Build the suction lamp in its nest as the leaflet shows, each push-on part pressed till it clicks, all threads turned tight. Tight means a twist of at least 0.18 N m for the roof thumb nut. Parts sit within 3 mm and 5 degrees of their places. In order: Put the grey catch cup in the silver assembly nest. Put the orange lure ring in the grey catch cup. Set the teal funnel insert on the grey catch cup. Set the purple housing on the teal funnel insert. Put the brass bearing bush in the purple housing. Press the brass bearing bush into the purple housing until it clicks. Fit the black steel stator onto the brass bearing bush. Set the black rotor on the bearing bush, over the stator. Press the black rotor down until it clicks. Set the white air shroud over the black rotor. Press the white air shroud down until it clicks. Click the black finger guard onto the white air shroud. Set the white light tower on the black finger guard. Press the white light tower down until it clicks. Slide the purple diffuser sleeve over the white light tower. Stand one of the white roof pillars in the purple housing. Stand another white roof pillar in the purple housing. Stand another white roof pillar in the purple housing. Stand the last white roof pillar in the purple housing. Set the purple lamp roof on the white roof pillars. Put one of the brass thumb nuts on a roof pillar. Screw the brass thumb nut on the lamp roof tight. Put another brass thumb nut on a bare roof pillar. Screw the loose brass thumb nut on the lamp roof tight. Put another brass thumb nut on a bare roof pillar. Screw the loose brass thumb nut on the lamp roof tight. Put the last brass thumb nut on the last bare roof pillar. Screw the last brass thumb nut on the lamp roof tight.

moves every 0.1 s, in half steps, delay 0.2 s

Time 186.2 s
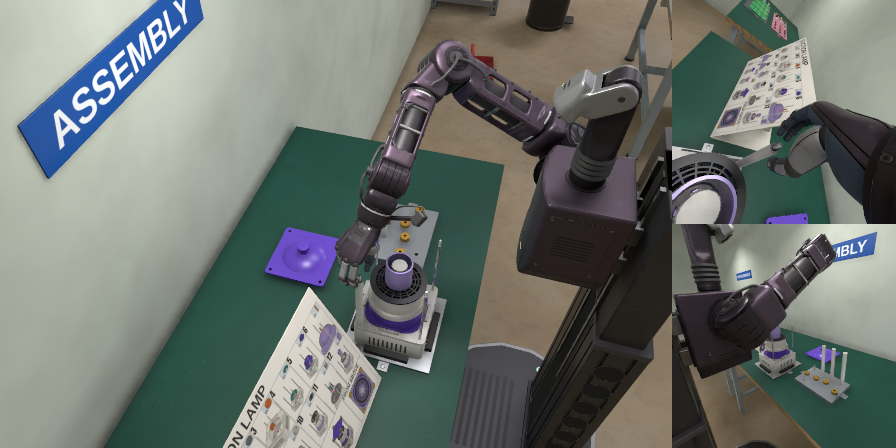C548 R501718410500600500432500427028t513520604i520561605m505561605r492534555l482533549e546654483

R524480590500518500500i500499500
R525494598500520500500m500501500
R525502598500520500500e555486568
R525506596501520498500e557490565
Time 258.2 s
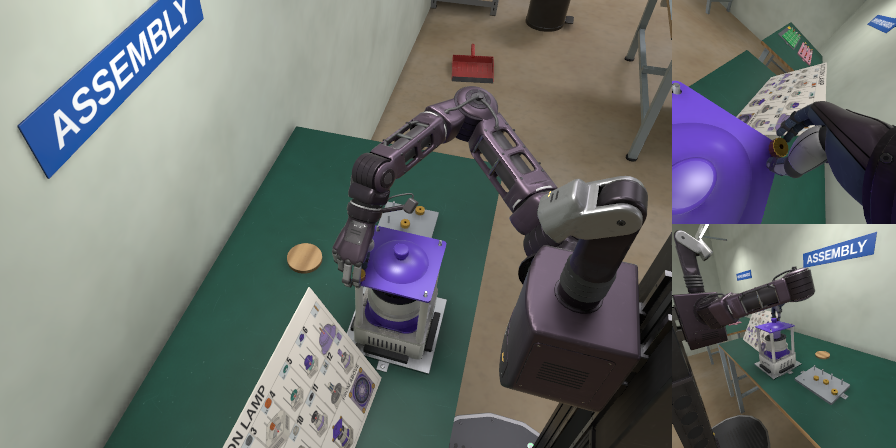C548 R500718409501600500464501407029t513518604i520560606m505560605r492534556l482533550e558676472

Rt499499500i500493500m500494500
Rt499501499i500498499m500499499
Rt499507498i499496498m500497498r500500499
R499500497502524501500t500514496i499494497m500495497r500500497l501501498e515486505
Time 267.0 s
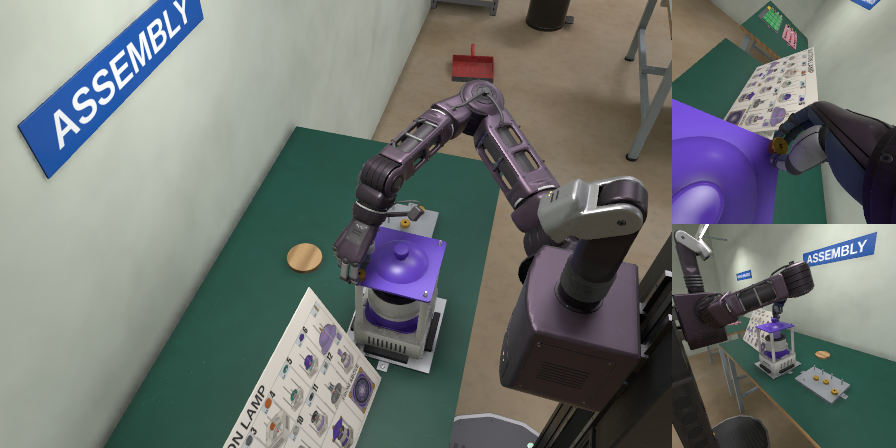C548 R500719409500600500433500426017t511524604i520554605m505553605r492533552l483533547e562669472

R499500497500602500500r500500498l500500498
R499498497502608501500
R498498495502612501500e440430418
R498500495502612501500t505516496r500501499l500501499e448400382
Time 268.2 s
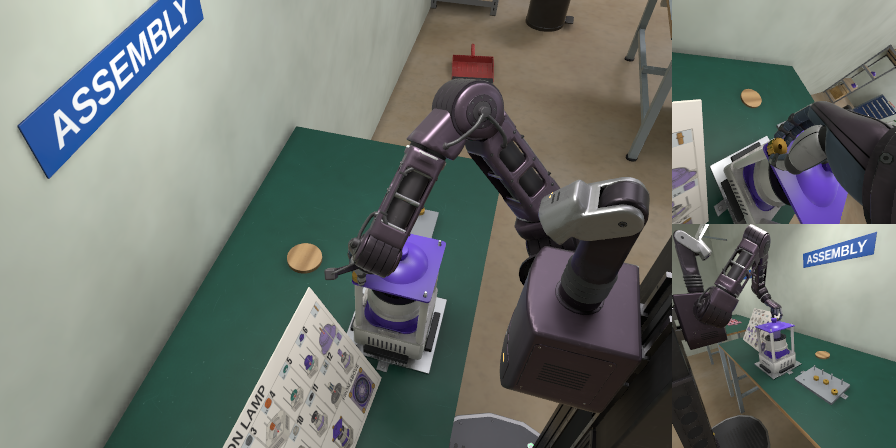C548 R500719409500600499497501600018t512523605i520554605m505552605r491535548l482534543e542634420

R498500499500428500500t501496500i500505500m500504500
R500500500501398498500t501494500i500507500m500508500r500500502l500500501
R501498498501388498500i500505500l501499502e538502584
R502498496500388500500t500498500i500502500m500504500l501499504
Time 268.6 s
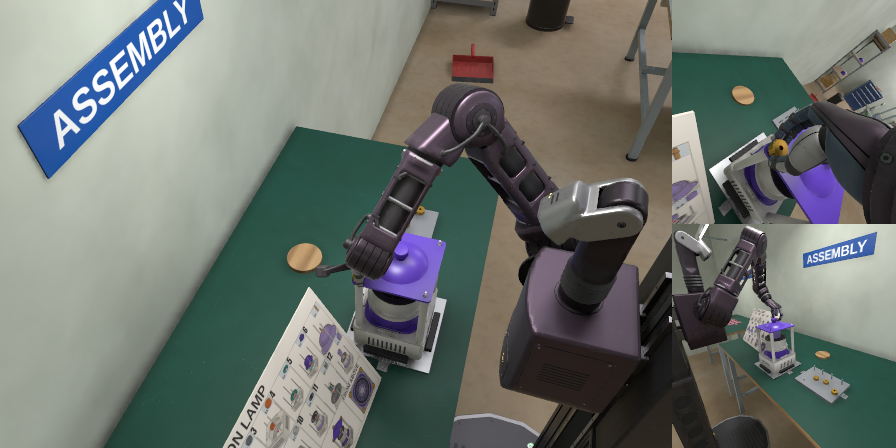C548 R500719409500600500489500599024t512520605i520557605m505556606r492535549l482534544e543633419

R500500496499388502500t501501500r499500502e540542625
R500500496500390500500e541570640
R499500497500390500500r500500502l500500502e548590636
R500500500500394500500
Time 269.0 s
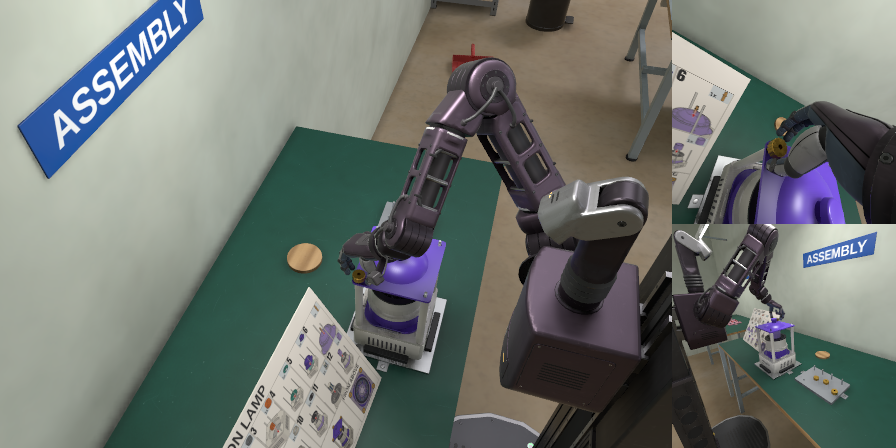C548 R500719409500600500419500559033t512516605i520561605m505562606r492535551l482532547e552636440

R501500498500398500500r500500502
R500500496500404500500l500500501
R499498497499408502500r500500502e519566547
R498498499499412502500e501588547
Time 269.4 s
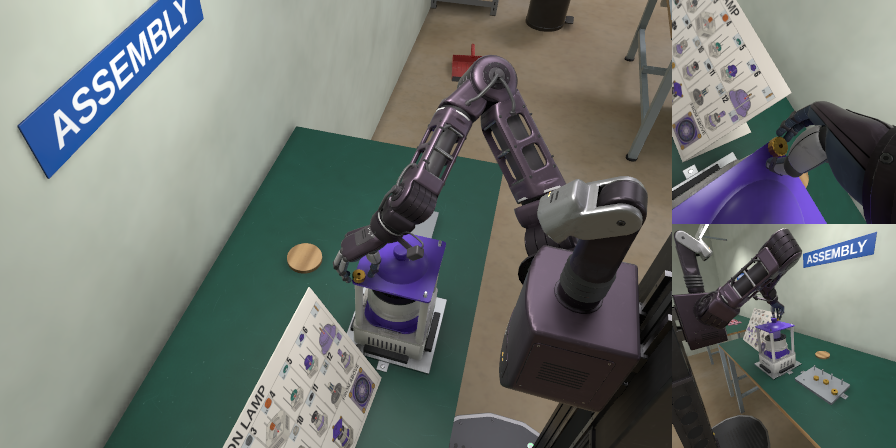C548 R500719409501600500401501484032t513517605i520561605m505562606r492535553l482532549e562652463

R500502500500410500500e480598535
R500502500501404498500r500499501e466588519
R501500498500396500500t500506500i500494500m500494500
R502500496500390500500
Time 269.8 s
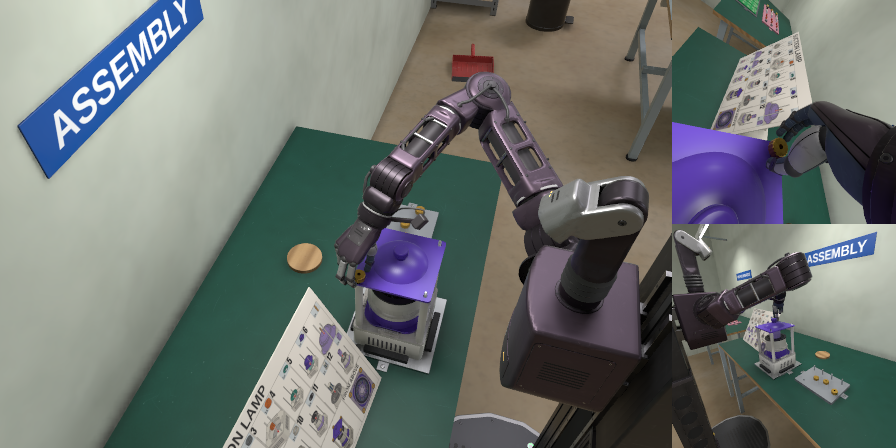C548 R500719409500600500433500426032t513517605i520561605m505562606r492535555l482532550e562668472

R503500495499412502500t500506500i500494500m500494500
R502498496499456502500t500505500i500496500
Rt500504499i499498499m500498499
R504500497502498501500t500509497i499495498m500496498r500500498l500501499
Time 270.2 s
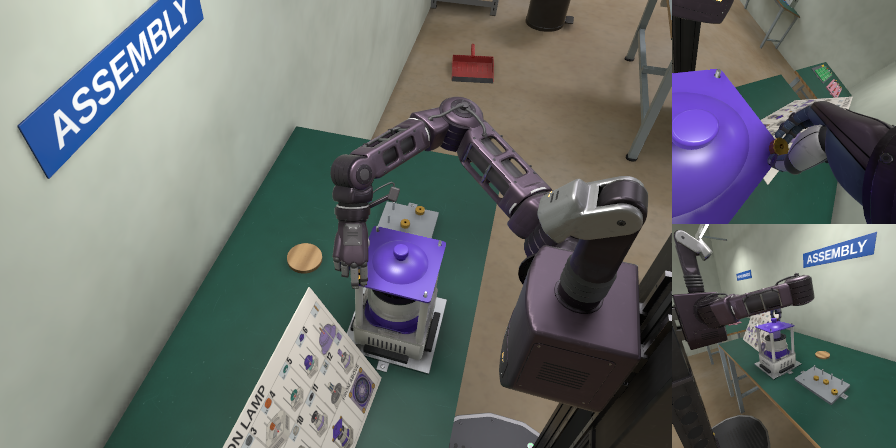C548 R500719409500600500499500400022t513522605i520556606m505556606r492534556l482532550e551679470

Rt501514495i499493497m500492496l501500498
Rt501515495i499493498r500500497l501500498
R501498498500526500500t501512497i499495499m500494498l501500498e519488507
R501498498500570500500r500500498l500500498
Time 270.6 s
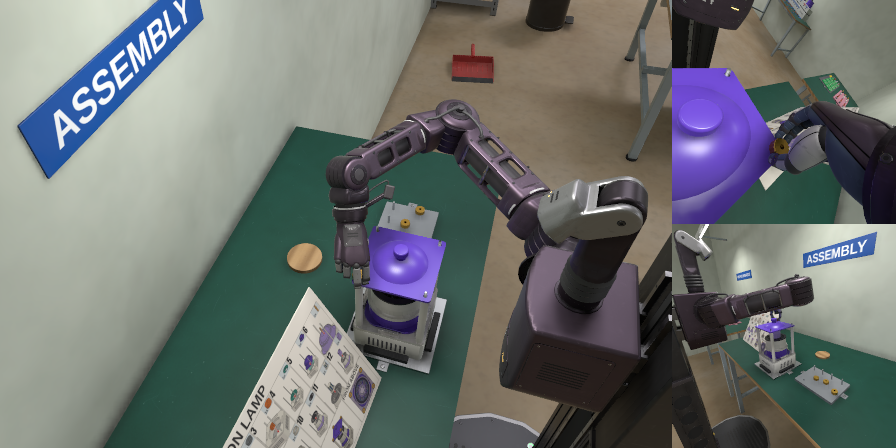C548 R500719409500600500504500400019t513524604i520554605m505556605r492534554l482533549e550680469

R501498498502598501500r500500498l500500498
R499498497500602500500i499494498m499493497r500500498l500500498e553454511
R499498497499598502500t501513496i499493498m499492497r500500498
R499498497499594502500r500500498l500501498e525444490
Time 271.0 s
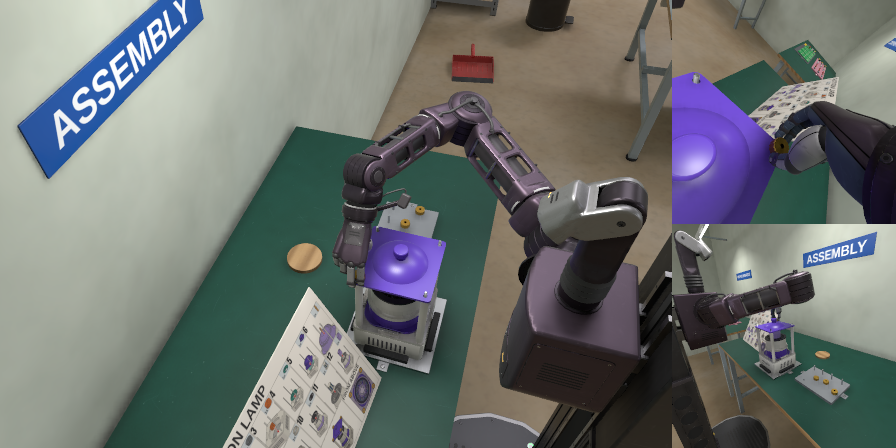C548 R500719409500600501462501407019t513524604i520555605m506556605r492533552l482533546e558676472

R499498497500594500500r500500498
R498500499500600500500r500501498
R496500498500608500500
R496498498499612502500
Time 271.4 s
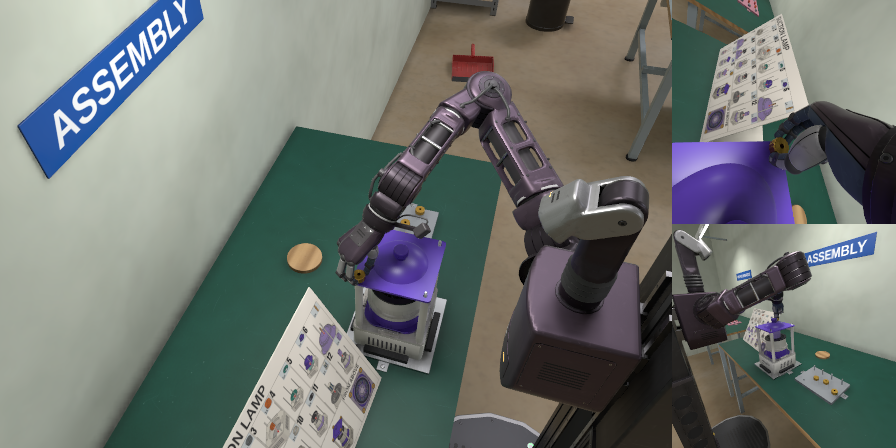C548 R500719409500600501411501454018t513525604i521555605m505555605r492533549l482534544e563664470

R496498498499612502500e442418410
R498500499500612500500i498493498r499501499l500501499e455386372
R500498500500614500500e467386344
R499498502500614500500e472418351
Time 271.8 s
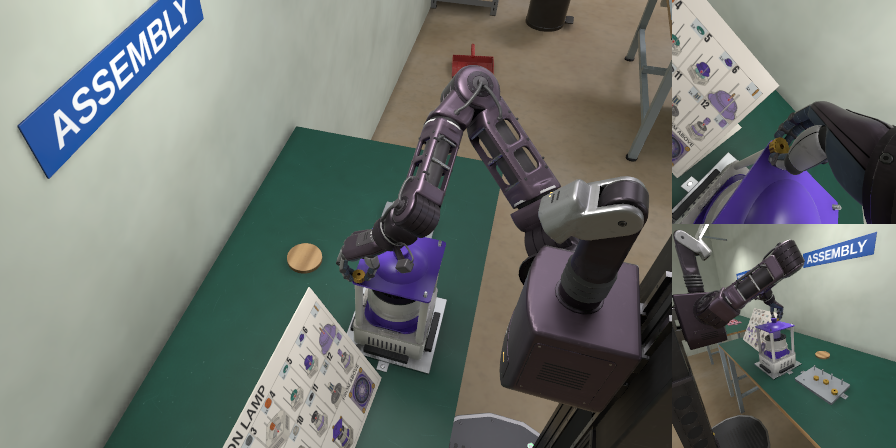C548 R500719409500600500405500532018t513524604i521554605m505555605r492534548l482534544e552652458

R499498502500608500500t501512497i499495499m501496499r500501500e469458379
R499498502502574501500t500505499i500498500m500498500
R500498500500526500500t500499500i500501500m500501500r500499500
R502500501500468500500t501498500i500503500m499503500r500499500
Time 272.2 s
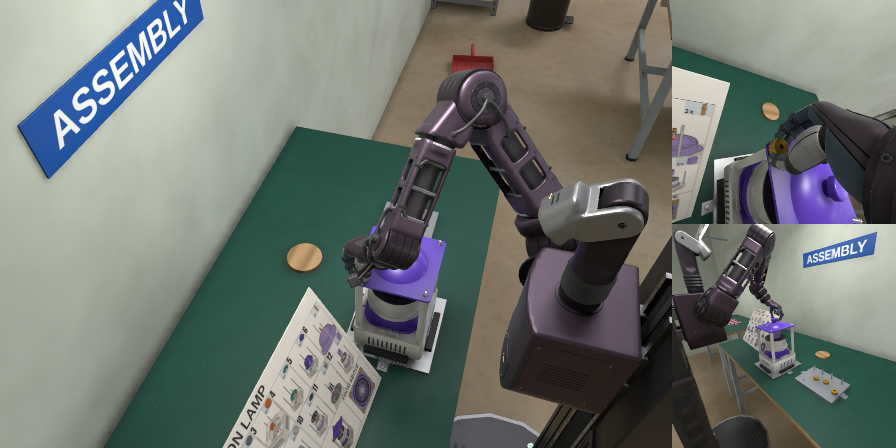C548 R500719409500600500460500592018t513523604i520554605m505554605r491535547l482535543e545634428

R500500500500420500500t501496500i500505500m500505500
R501500498500394500500i500505500m500504500
R502500496498388499500e545542619
R502500496498388499500e549568634
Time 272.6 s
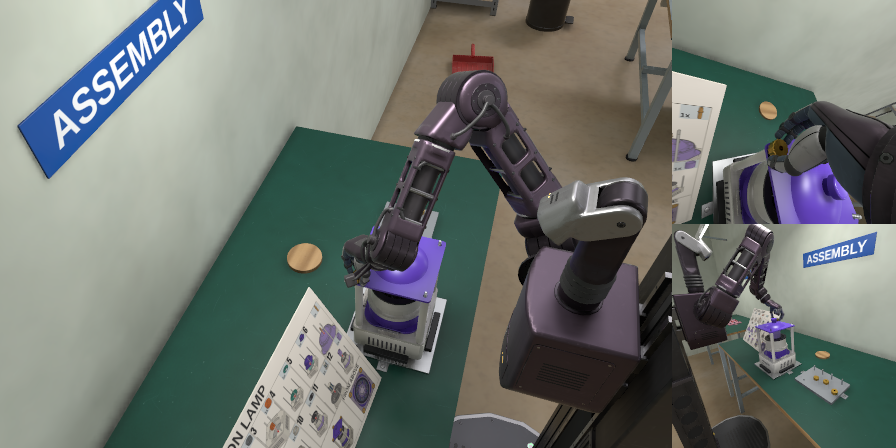C548 R499719409500600501447500585025t513520605i520557605m504558605r492535547l482535543e547634431

R501500498500390500500i500501500m500501500r500500503l500498502e552584627
R502500496500394500500r500499503l500498504
R502500496500398500500m501501500r500499506l500499503
R500498496499404502500l500500502
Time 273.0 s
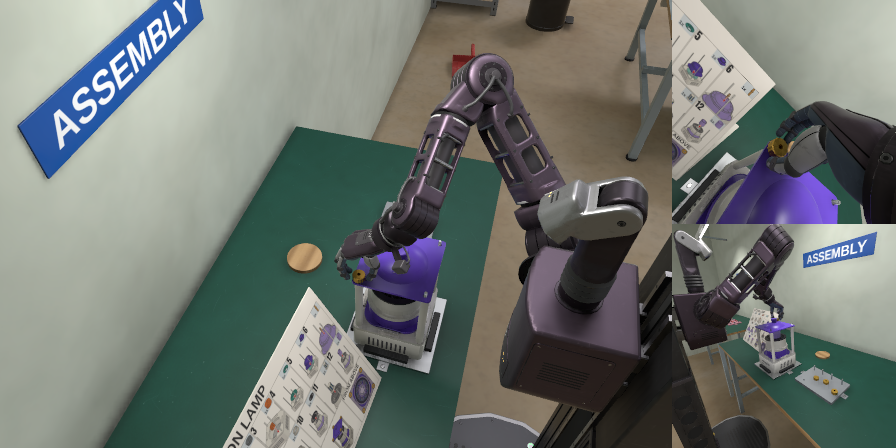C548 R500719409501600500402501518029t513518605i520560605m504560605r492534548l482534543e557646456

R500498496497408501500l501500501e515574550
R499498497499408502500r500500502l501500501e495600549
R499502502500406500500l500500501e477602533
R500502500500402500500t500504500i499497500m500496500l500500503
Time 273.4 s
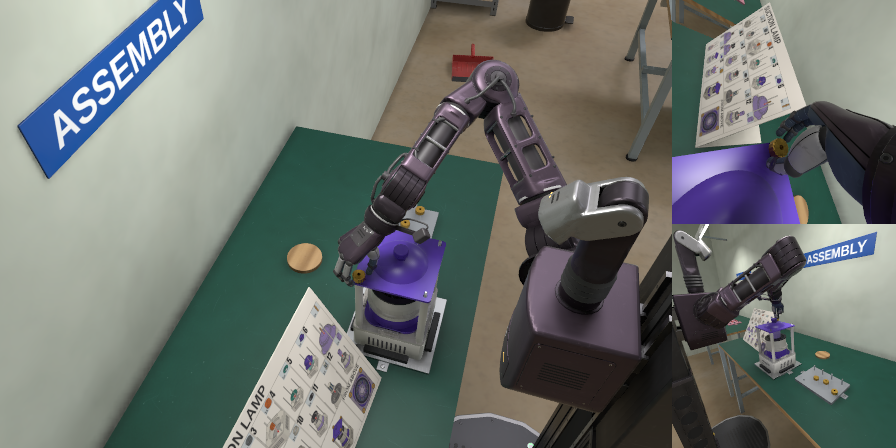C548 R500719408500600500414501448030t513518605i520560605m505561605r492533554l482533547e564659468

R502500496500394500500t500506500i499495500m500495500
R503498495500392500500i500495500m500495500
R502498496499426502500t500505500i500495500m500495500
R501500498499468502500t499500500i500495500m500495500
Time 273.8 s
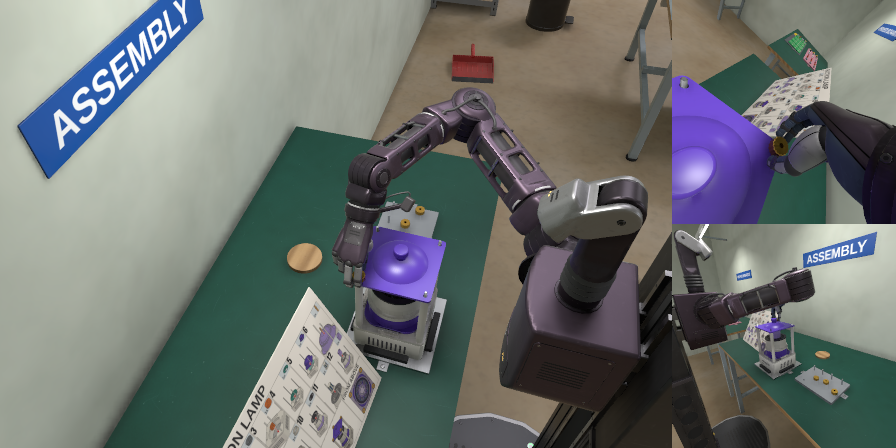C548 R500719409500600500471501404025t513521605i520558605m505558605r492533555l482533549e556676472

Ri500495500m500499500
Rt499506498i500498499m500497498
R501500498502504501500t500513496i499496498m500495497r500501498l500500498
R501500498502538501500t501518495i499494498m500492497r500500497l501500498
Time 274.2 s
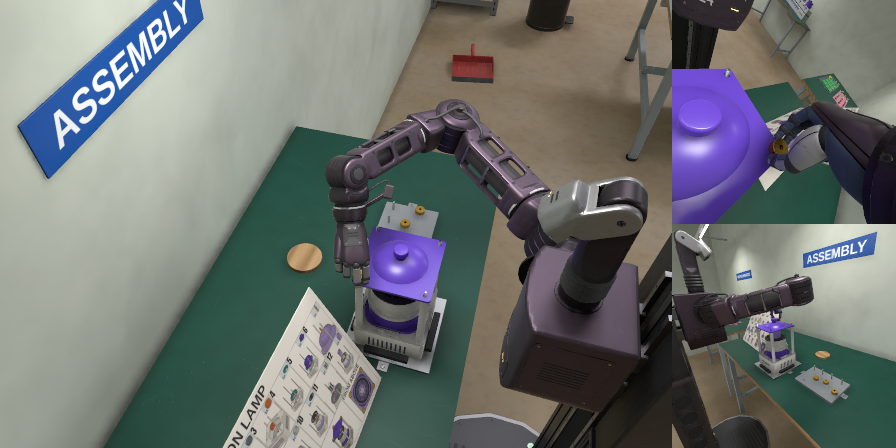C548 R500719409500600499504499400020t514521605i520554606m505555606r492533555l482533550e550679469

R499500497501582498500t501516495e552476522
R499500497500600500500t501515496m499492497r500500498l501500498
R499500497499600502500r500500498e550454507
R499500497500596500500i498493498r500500498l500500498
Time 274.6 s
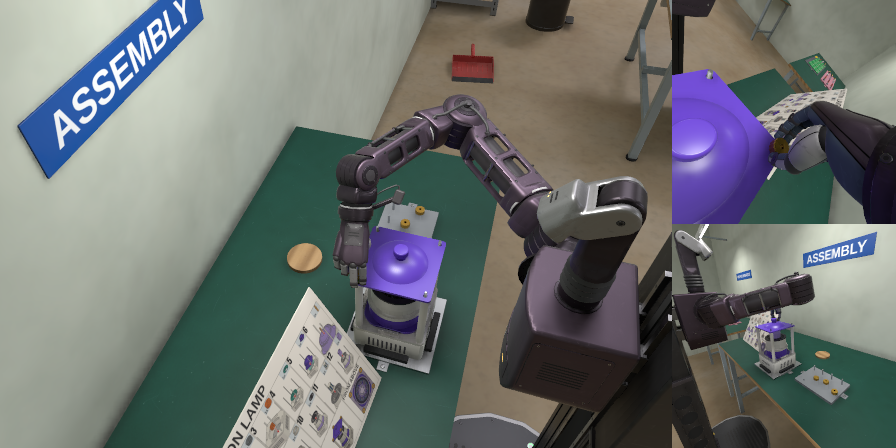C548 R500719409500600500475501403018t514524604i520554605m506555605r492534553l482533548e556677471

R499500497500594500500
R496500498500594500500t501514496r500500498l500500498
R498500499500602500500
R498500499500610500500
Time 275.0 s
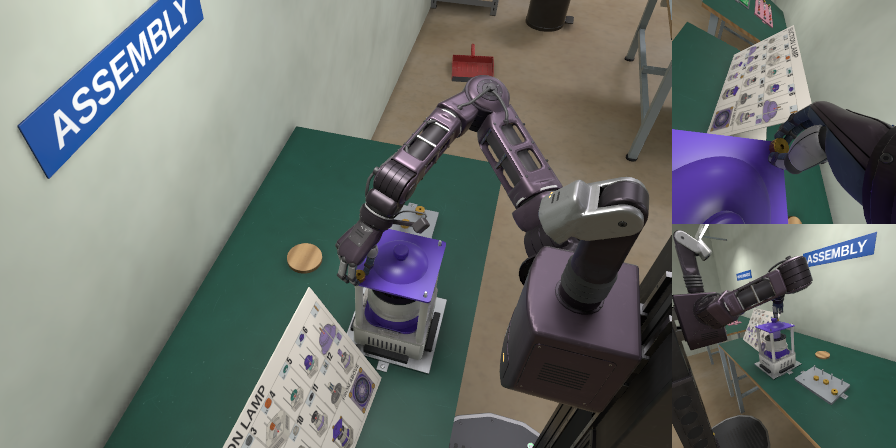C548 R500719408500600501417501444018t514524604i520554605m505555605r492533551l482533546e563667471

R496500498499612502500r500501498l500501499e442436433
R496500498499612502500e444402398
R498500499500612500500e456386366
R500500500500612500500e468392342
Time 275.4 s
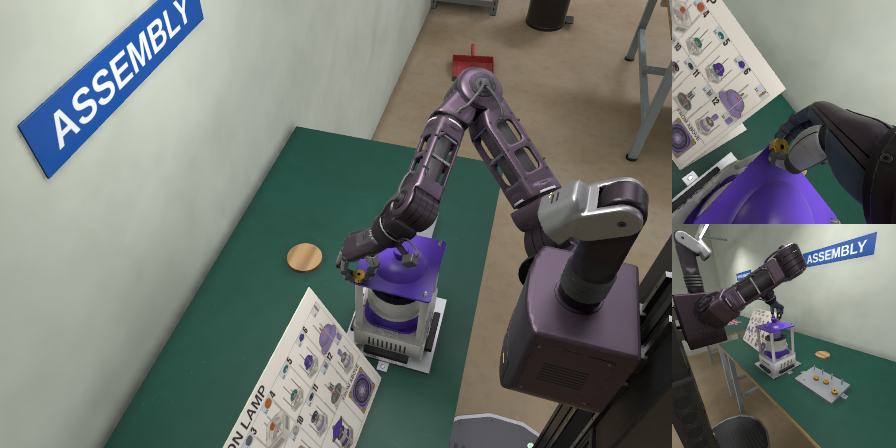C548 R500719408500600500402500519018t514524604i520553605m505555605r492534549l482533544e554656462

R499500502500612500500e473426354
R501498503502604501500t500510497i499495498m500495498r500501500l500501499
R500498500502560501500t500503500i500499500m500498500r500501500l500501500
R500500500500510500500t500499500i500501500m500501500r500499500l500500501
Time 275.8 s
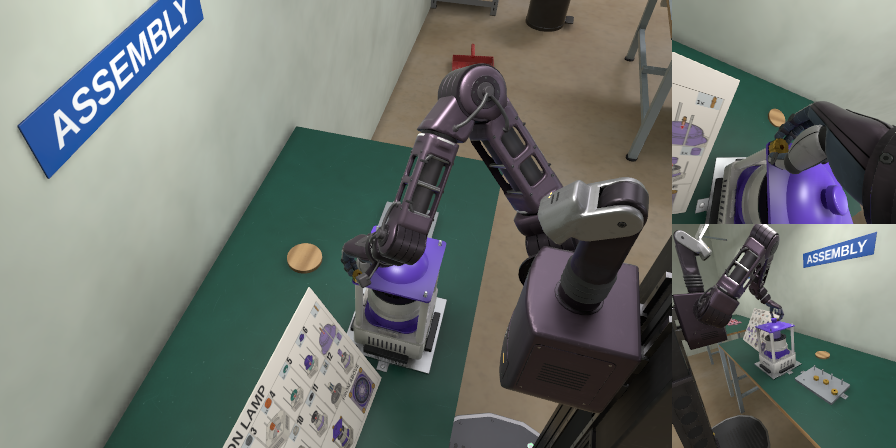C548 R500719409500600500448500585017t514524605i520553605m505554605r492534548l482534544e546635431

R503500499498452499500t501497500i500504500m500503500r500499500l500499501e522496527
R501500498500410500500t501496500i500507500m500506500
R502500496500392500500t499495499m500506500r500500502l501499502
R502500496498388499500i500504500m500503500r500501504l501499503e544548625
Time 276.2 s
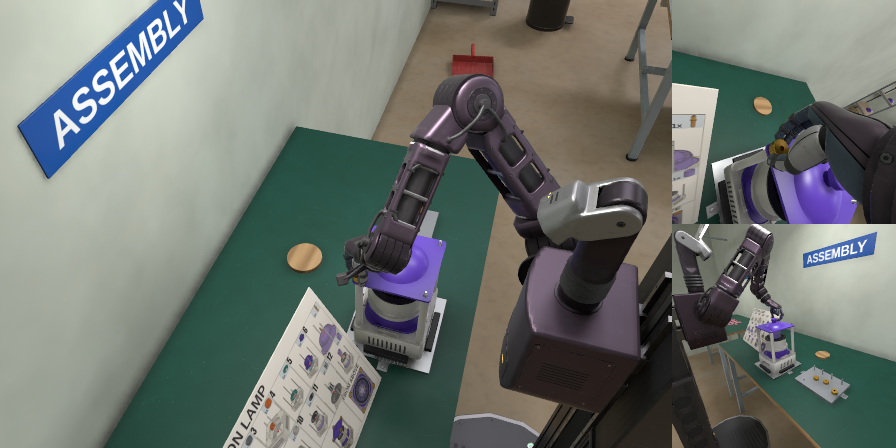C548 R499719409500600500458500591022t514521605i520555605m505556605r492534548l482534544e545634428

R502500496500386500500t499499500r500500504e549576639
R501500498499390502500e552586623
R501500498499396502500r499500502l500500501e551578595
R502500496500400500500l500500501
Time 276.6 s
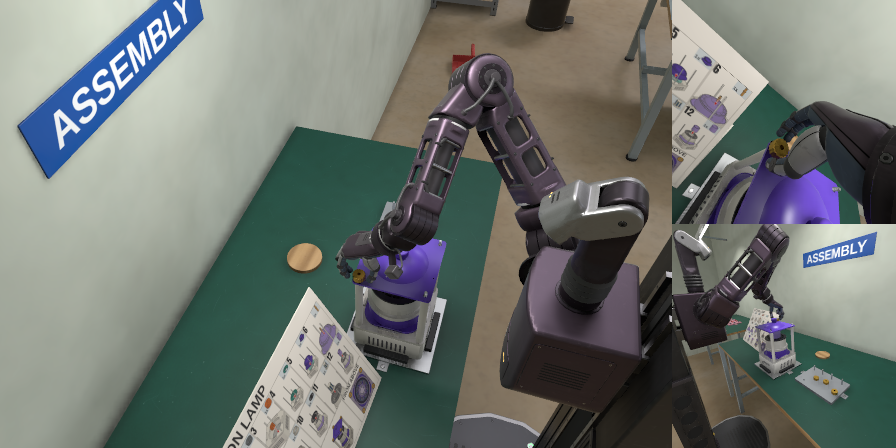C548 R500719409501600500405501532032t513517604i520561605m505561605r492534551l482533547e555643451

R500500496500404500500r500500502l500500501e529558548
R497498496499408502500l500500501e511580546
R498498499500408500500r500500502l500500501e490600542
R502500501500404500500l500500502e473596527
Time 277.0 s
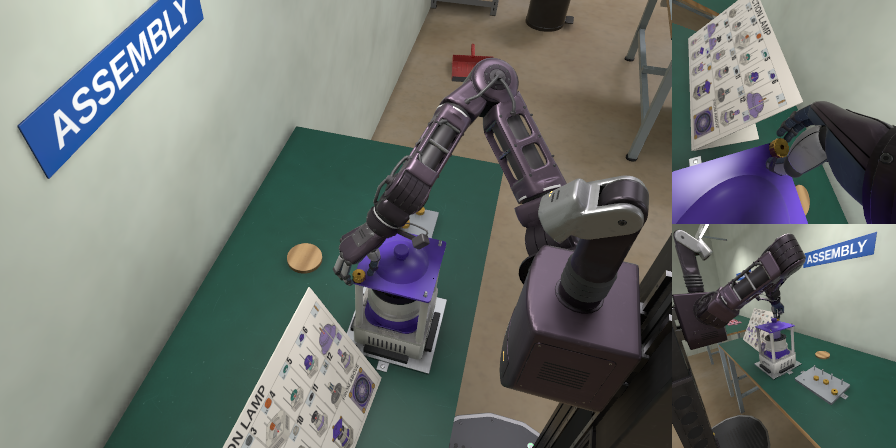C548 R500719408501600500409501459031t513517605i520561605m505561605r492534553l482533548e564657467

R503502499500400500500t499506500i500496500m500495500
R502500496500394500500
R501500494500400500500t500506500i500495500m500495500
R500500496499438502500i500495500m500495500
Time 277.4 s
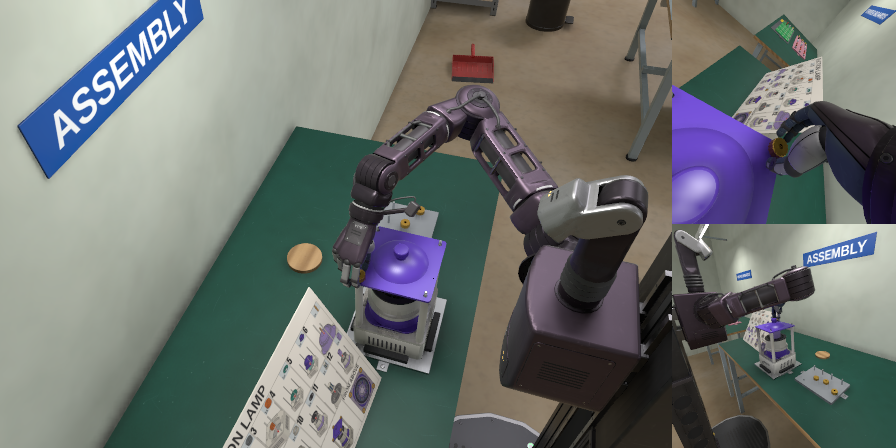C548 R500719409500600500458500409029t513518605i520560605m505560605r492534555l482533550e559675472

R502500496499476502500t500500499i500495500m500495500
Ri500497500m500497500
Rt500509498i500498499m500498499l500500499
R501500498503510499500t501516496i499496498m500496497r500500498l500500498
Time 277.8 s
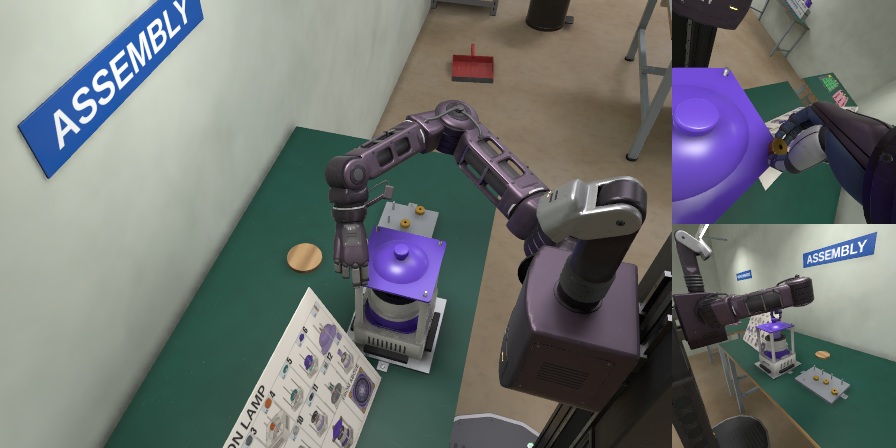C548 R500719409500600499504499400021t513521605i520555606m505554606r492534555l482533550e550680469

R501500498503544499500t502523493i499493497m500492496l501500498
R501498498502578501500t502524492i499491497m500490495r500500498l501501498e554476523
R502498496499592502500i499490497r500500498l501501498
R500498496499594502500i498490497m500489496r500500498
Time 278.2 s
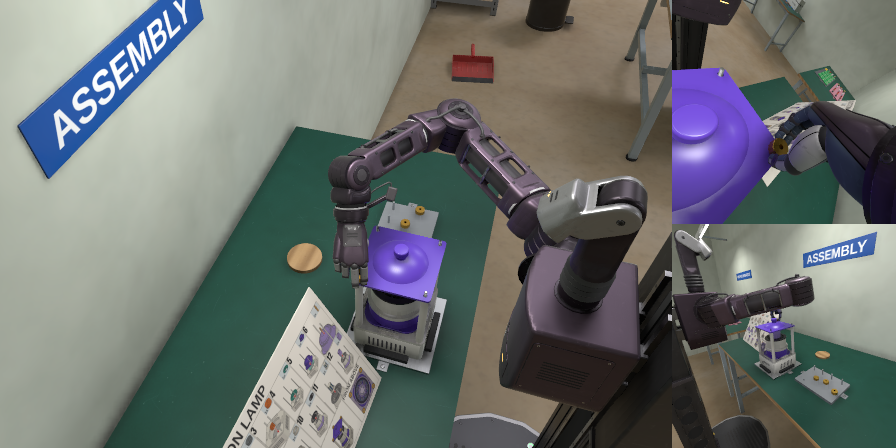C548 R500719409501600500491501400018t513523604i520554605m505554605r492534554l482533549e553679470

R500498496500594500500t504522492r500500498l500500498e534454499
R500498496500594500500r500500498l500500498
R500498496500596500500
R499498497500596500500m499489495r500500498l500500498
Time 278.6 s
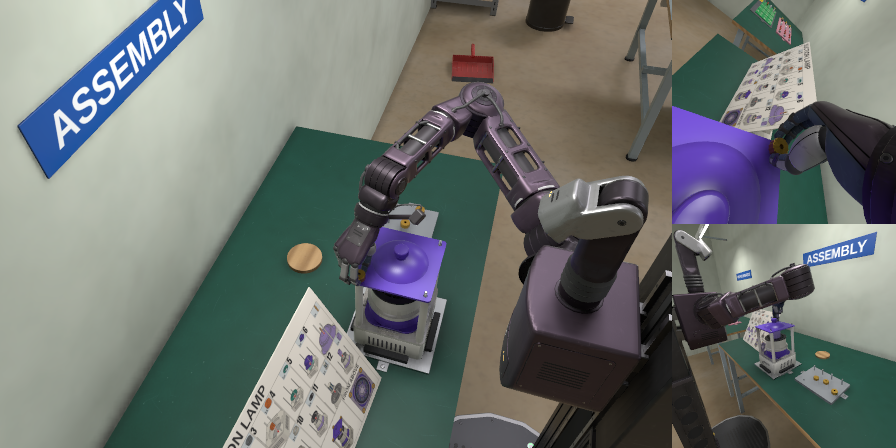C548 R500719409500600501429500430018t512524604i520554605m506554605r492534552l482534546e562671472

R497498496500596500500
R497498496500594500500e451450451
R497498496500590500500t505522492r500501498l500501499e453424429
R497498496500588500500e460404406
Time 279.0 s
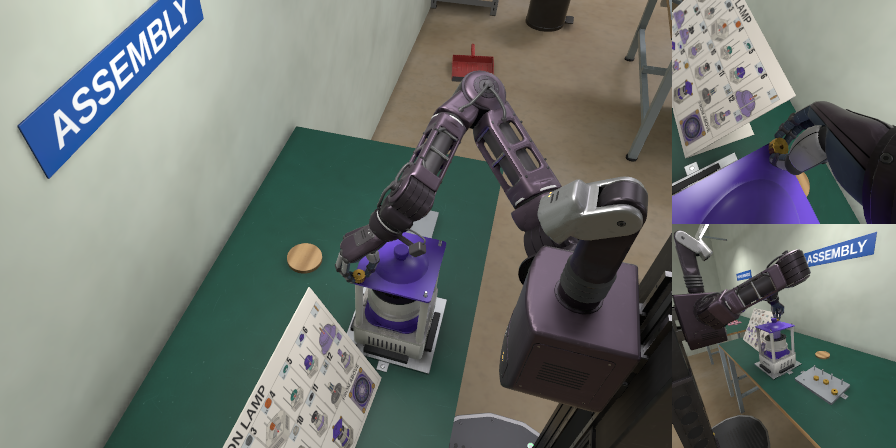C548 R500719409501600500400501492018t512524604i520554605m505554605r492534549l482534544e558662467

R499498497502588501500e468400385
R498498499503578499500t508522492r500501499e479416386
R498498499503548499500
Rt510522492
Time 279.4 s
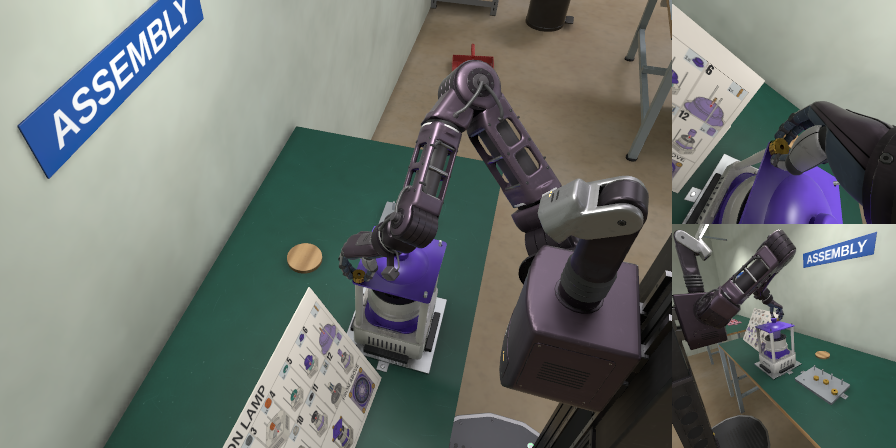C548 R500719409500600499416500555017t510524604i520554605m505554605r492535547l482535543e550644449

R498498499500504500500
Rt511522492i498490497
hold
R497498496501508498500e497494487
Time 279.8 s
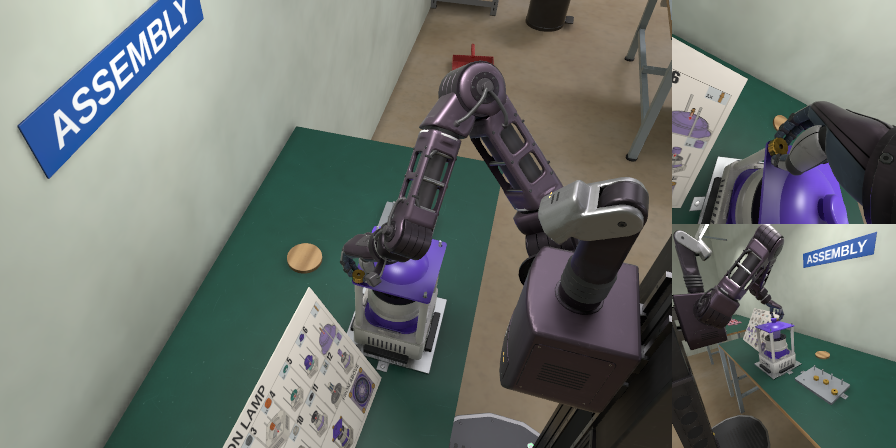C548 R500719409500600500429500571017t509524604i520553605m505553605r492536547l482535543e548638440

R497498496501534498500t511523492e489478454
R497498496500554500500e482476433
R496498496500542500500
Rt512523491
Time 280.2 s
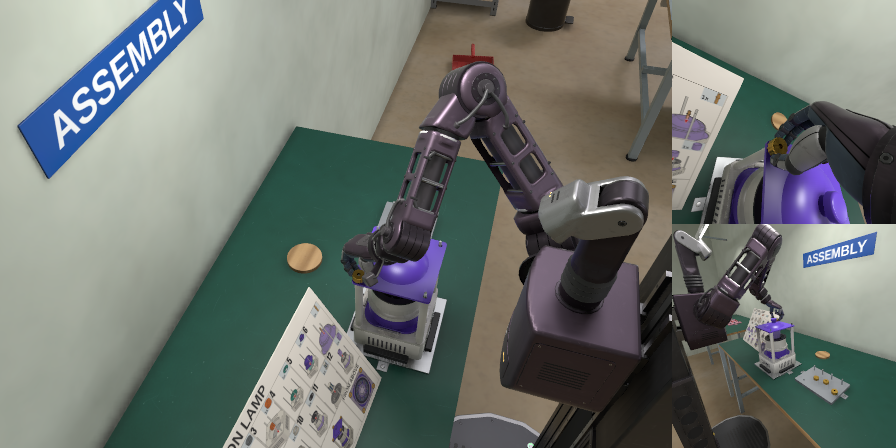C548 R500719409500600500437500577017t511524604i520553605m505553604r492536547l482535543e547636436

hold
hold
R496498496501532498500
R496498496501558498500t513523491i498489496e478498451
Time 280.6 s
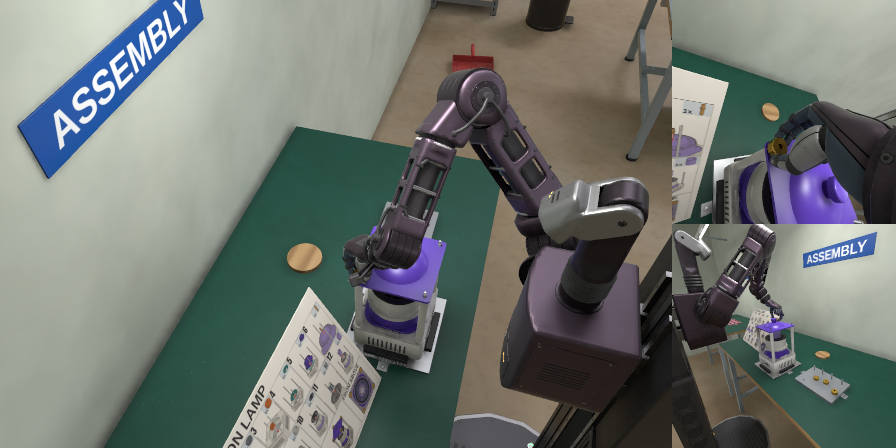C548 R500719409499600500451500587017t510524604i520553605m505553605r492536547l482535543e546635431

R496498494501546498500
hold
hold
hold
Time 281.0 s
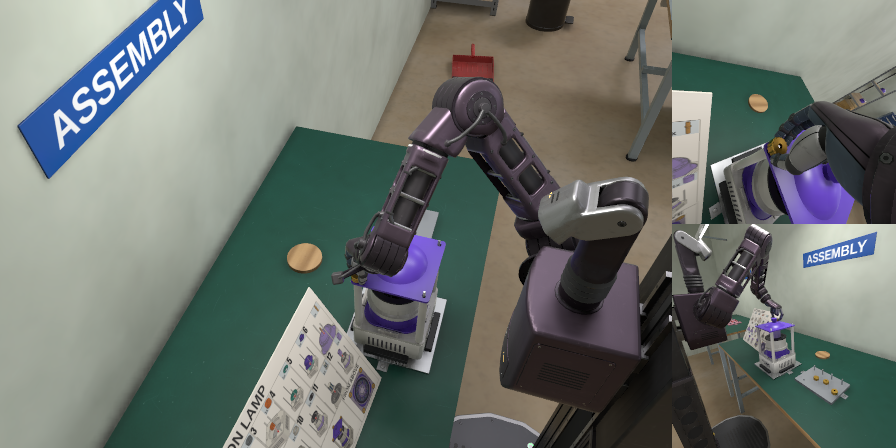C548 R500719409500600500476500597017t511524604i520554605m505553605r492536547l482535543e543634424

hold
Rt510517494i498491497m499493497
Rt504506499i499497499m500497499
Rt500499500i500501500m500501500
Rt501497500i500503500m500503500
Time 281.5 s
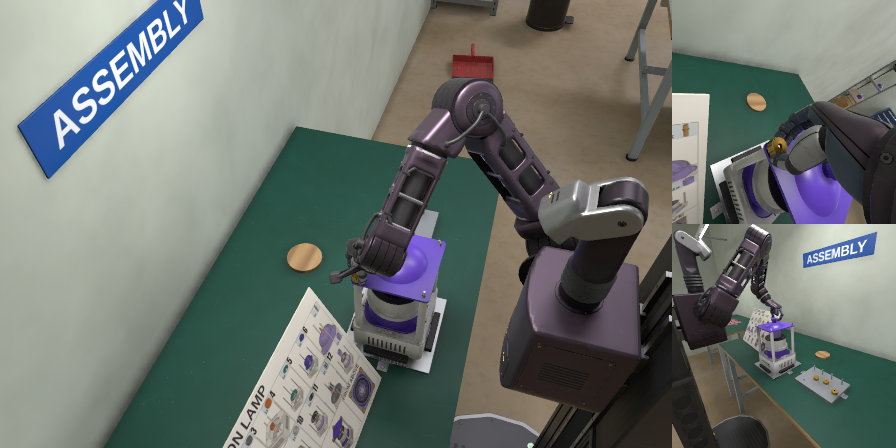C548 R500719409500600500477500597017t511524604i520554605m505553605r492536547l482535543e543634424

Rt502496500i500505500m500505500
Rt503495500i500506500m500507500r500500503l500500501
Rt503496500m500505500r500499503l500498505
Rt502498500r500498506l500499504
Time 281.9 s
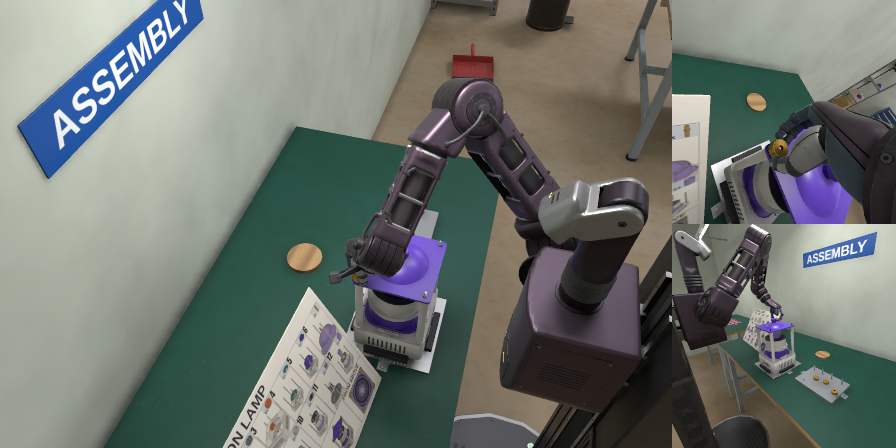C548 R499719409500600500477500597024t510520604i520557605m505556605r492536547l482535543e543634424

Rt501500500r500499504l500499502
Rr500500503l500500501
R499500497500494500500r500500503l501499503
R499500497500464500500r500500502l501499502
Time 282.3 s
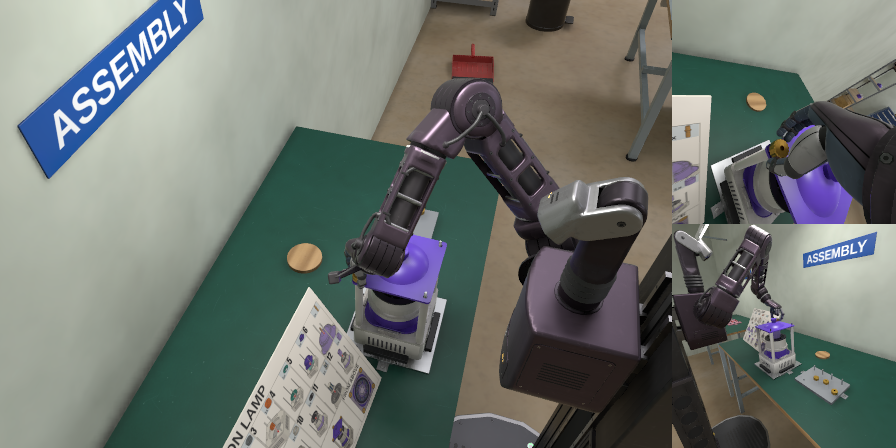C548 R499719409500600500477500597032t513517604i520561605m505561605r492534553l482533547e543634424

R501500498500430500500l500500501e528494541
R503500499500416500500l500500501
R501500498500412500500t500505500i500496500m500496500
R500500496500410500500e535540603
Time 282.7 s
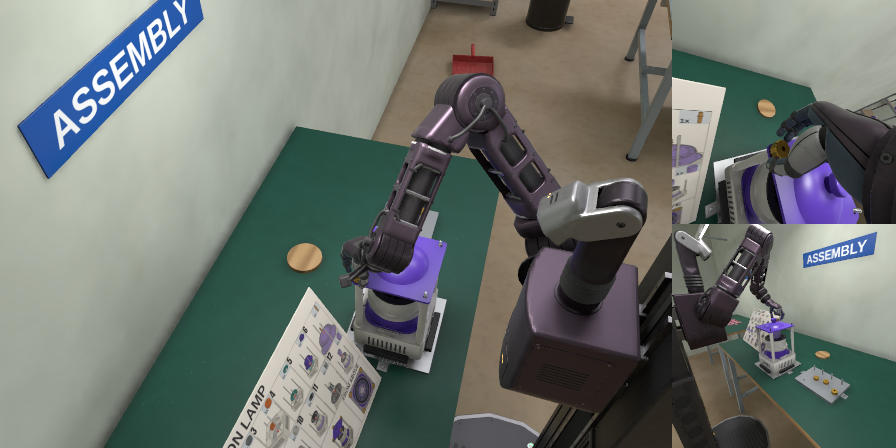C548 R499719409500600500452500588032t513517604i520561605m505561605r492534555l482532549e546634428

R501500498500418500500i500496500m500496500
R500500500499450502500t500504500i500496500m500496500
Rt499500500i500496500m500496500
Ri500496500m500496500
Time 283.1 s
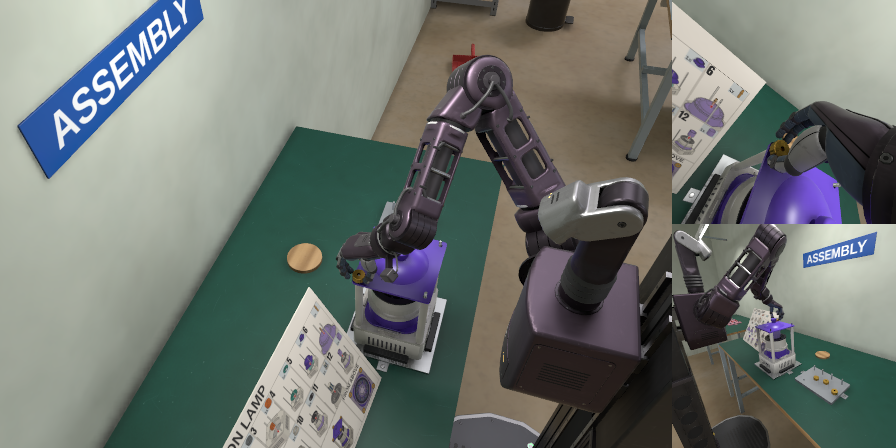C548 R499719408500600500409500541025t514520605i520557605m505558605r492534555l482532550e554640447

Ri500496500m501498500
Ri500495500m501501500
R501498498500502500500i500495500
Rt499507498i500499499m500498499
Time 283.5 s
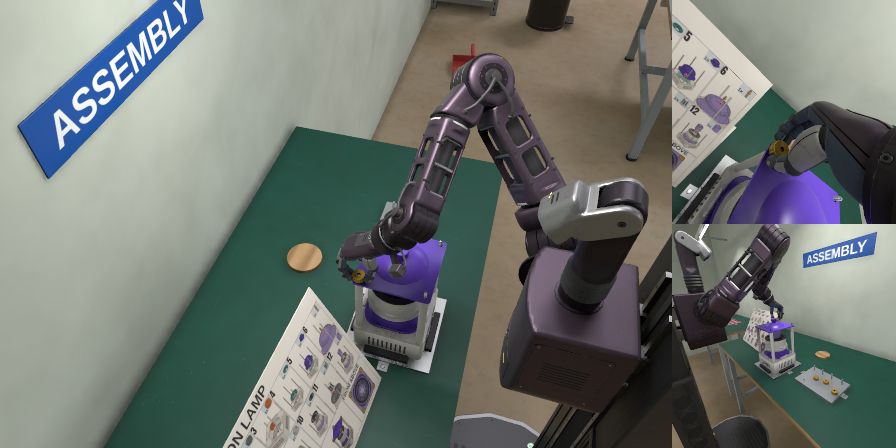C548 R499719408500600500406499534022t514519605i520553605m505554605r492534555l482532550e555641449

R501500498501504498500t500515496i499495498m499493498r500500498l500501498
R501500498501518498500l501500498
R498498499500532500500t500512497m500495498r500500497l501500498
R498498499500538500500t500513497i499493498m500494498l501500498
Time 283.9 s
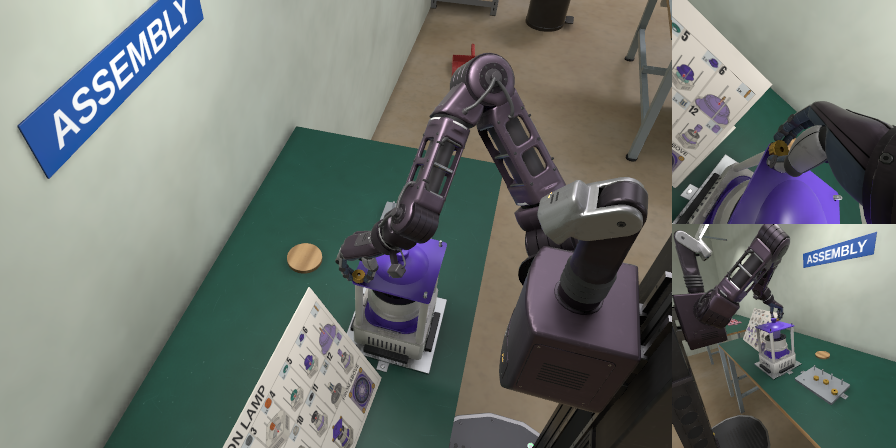C548 R499719408500600500407500536020t514521604i520552605m505554605r492534555l482533550e554641449

R500500500500538500500t501516496i499493497m500493497r500500498
R500500500500524500500t502516496r500500498l500500498
Rt504518495i498493498m499492497r500500498l500500498
R502498501500502500500t505519495i498493498m499491497r500500498
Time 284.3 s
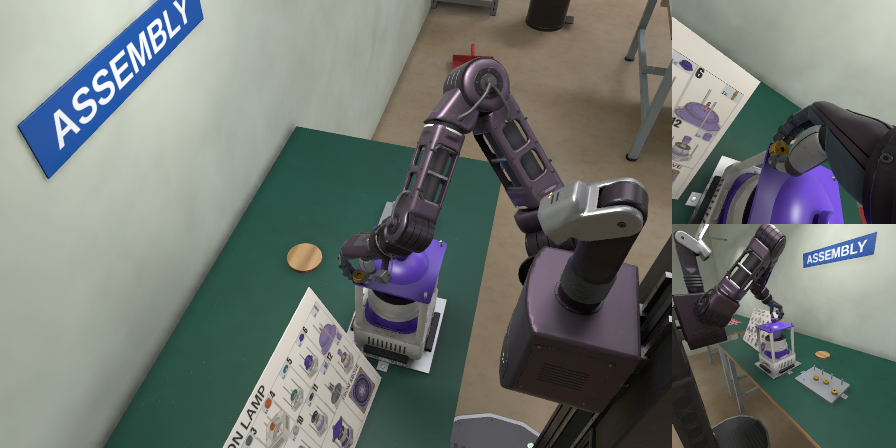C548 R499719408500600500419500559017t512522604i520550605m505553605r492534552l483533547e550639443

Rt505521493i498492497m499490496r500500498l500500498
Rt505522492i498490496m500488495l500501498
R501500498t504518495i499492497m500491496l500501499
Rt501507499i499497499m500496499l500500501
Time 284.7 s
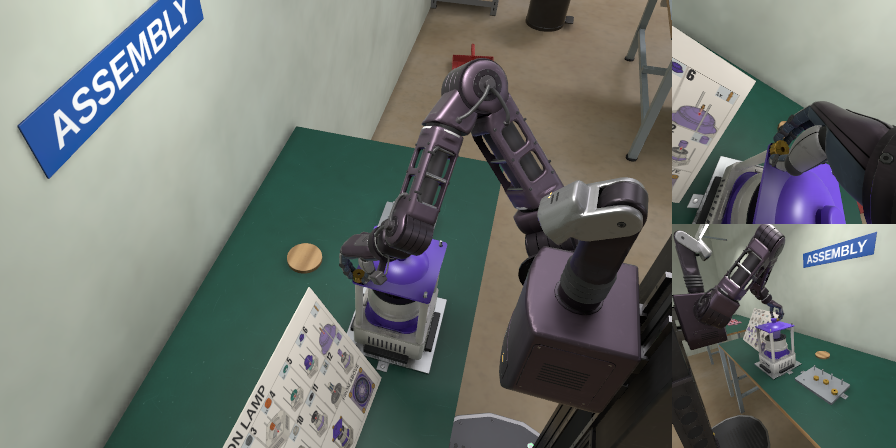C548 R499719409500600500421500562016t512523604i520550605m505553605r492534549l482533544e550639442

Rt500499500i500501500m499501500r500500501
Rt500497500i500503500m499503500
Rt500496500i500505500m500505500
Rt501494500i500511500m500507500r500500502l500500501
Rt501497500i500509500m500505500l501499502
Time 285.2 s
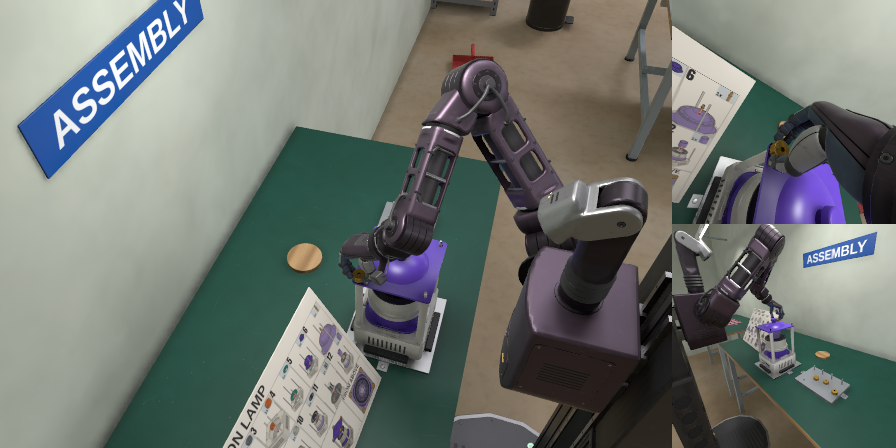C548 R499719409500600500421500562021t512520604i520552605m505556605r492534549l482533545e550639442

Rt501500500i500505500m500502500l501499502
Rr500500502l500499502
hold
R499498497500496500500r499500502l500500501
R499498497500472500500l500500501
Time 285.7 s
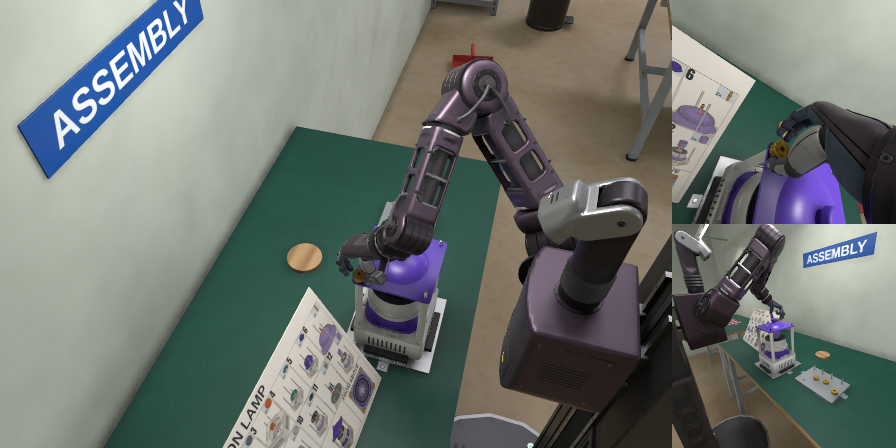C548 R499719409500600500421500562031t513517604i520561605m505561605r492534552l482532547e550639442

R502500496500444500500r500500502l500500501
R503500499500428500500r500500502l500500501e534544575
R503500499500426500500t500505500i500496500m500495500l500501502
R501500498500426500500
